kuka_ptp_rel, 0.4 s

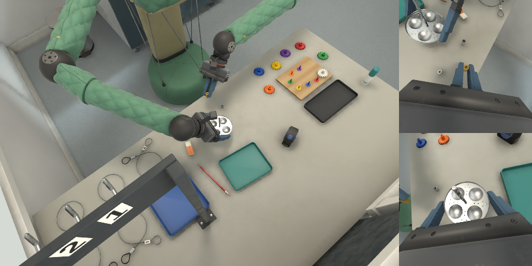R joints 85 43 -95 81 -51 58 -69, 906 -171 816, -2 70 -72, 100 2 0, 98. L joints 80 29 -88 108 65 -50 23, 757 -137 835, 31 -59 -75, -89 -46 0, 11. Torso joints 544. Camera 1282 -388 1682, -41 14 -90, 49 86 -9

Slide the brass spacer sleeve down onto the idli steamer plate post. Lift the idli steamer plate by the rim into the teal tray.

R: PTP_REL {A1 5.25, A2 3.43, A3 -4.49, A4 9.37, A5 -3.96, A6 -9.34, A7 14.29}
R: GRIP(88.2)
L: PTP_REL {A1 5.09, A2 -1.38, A3 3.36, A4 -6.80, A5 18.14, A6 -1.50, A7 -19.23}
L: GRIP(0.0)
SET_torso({t1 -6.4})
